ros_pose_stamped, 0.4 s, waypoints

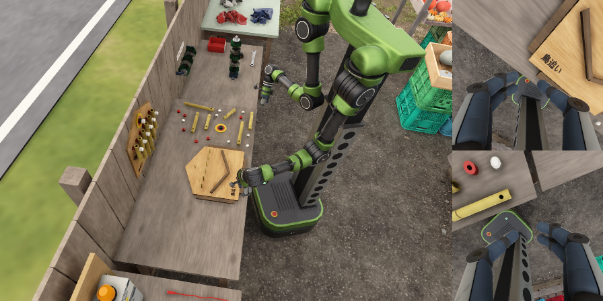R 184 -370 904, -5 -7 -100, -57 -82 9, 30, tips 0 -24 145, 12 23 146, -12 23 146. L 477 253 915, 0 0 -100, 27 -96 0, 30, tips 0 24 145, 12 -23 146, -12 -23 146. Base. Camera 759 969 2225, -15 -59 -79, -98 19 4
right_pose: {position: {x: 0.1843, y: -0.3696, z: 0.9041}, orientation: {x: 0.954, y: -0.297, z: -0.014, w: 0.042}}
right_gripper: {position: 0.0296}
right_thumb: {thumb_x: 0.0000, thumb_y: -0.0237, thumb_z: 0.1454}
right_index: {index_x: 0.0115, index_y: 0.0230, index_z: 0.1464}
right_middle: {middle_x: -0.0115, middle_y: 0.0230, middle_z: 0.1464}
left_pose: {position: {x: 0.4772, y: 0.2526, z: 0.9148}, orientation: {x: 0.991, y: 0.135, z: -0.002, w: 0.000}}
left_gripper: {position: 0.0297}
left_thumb: {thumb_x: 0.0000, thumb_y: 0.0242, thumb_z: 0.1454}
left_index: {index_x: 0.0115, index_y: -0.0226, index_z: 0.1465}
left_middle: {middle_x: -0.0115, middle_y: -0.0226, middle_z: 0.1465}
base: {forward: 0.0000, left: 0.0000, turn_left: 0.000}

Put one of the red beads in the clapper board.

right_pose: {position: {x: 0.1824, y: -0.3702, z: 0.9043}, orientation: {x: 0.954, y: -0.298, z: -0.012, w: 0.044}}
right_gripper: {position: 0.0299}
right_thumb: {thumb_x: 0.0000, thumb_y: -0.0239, thumb_z: 0.1455}
right_index: {index_x: 0.0115, index_y: 0.0225, index_z: 0.1471}
right_middle: {middle_x: -0.0115, middle_y: 0.0225, middle_z: 0.1471}
left_pose: {position: {x: 0.4752, y: 0.2519, z: 0.9160}, orientation: {x: 0.991, y: 0.135, z: -0.002, w: 0.000}}
left_gripper: {position: 0.0298}
left_thumb: {thumb_x: 0.0000, thumb_y: 0.0245, thumb_z: 0.1456}
left_index: {index_x: 0.0115, index_y: -0.0231, index_z: 0.1472}
left_middle: {middle_x: -0.0115, middle_y: -0.0231, middle_z: 0.1472}
base: {forward: 0.0495, left: 0.0122, turn_left: -0.040}
